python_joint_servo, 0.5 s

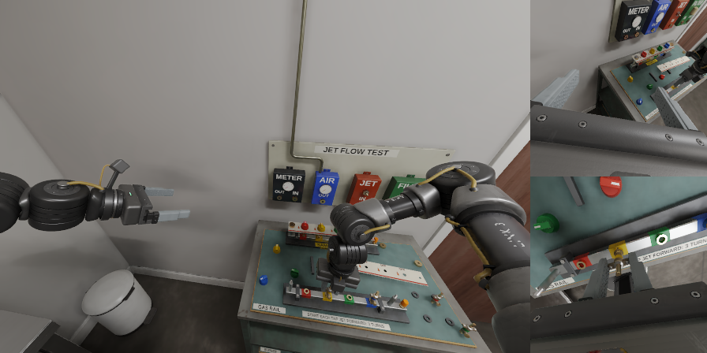R joints 92 38 -120 127 -65 -15 17, 387 -258 95, 0 1 -100, -37 -93 0, 30. L joints 63 54 -38 125 -63 -4 -82, 535 181 387, 48 -73 -49, -83 -56 1, 110. Torso joints 796. Base. Camera 138 -12 712, 83 -11 -55, -14 -99 0
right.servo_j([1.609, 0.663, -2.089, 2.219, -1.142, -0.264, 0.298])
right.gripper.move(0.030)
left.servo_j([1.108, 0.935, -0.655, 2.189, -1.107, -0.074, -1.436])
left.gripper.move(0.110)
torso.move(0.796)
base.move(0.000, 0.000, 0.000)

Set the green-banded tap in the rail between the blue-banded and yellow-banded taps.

right.servo_j([1.629, 0.665, -2.081, 2.235, -1.154, -0.246, 0.331])
right.gripper.move(0.041)
left.servo_j([1.107, 0.936, -0.654, 2.189, -1.107, -0.074, -1.435])
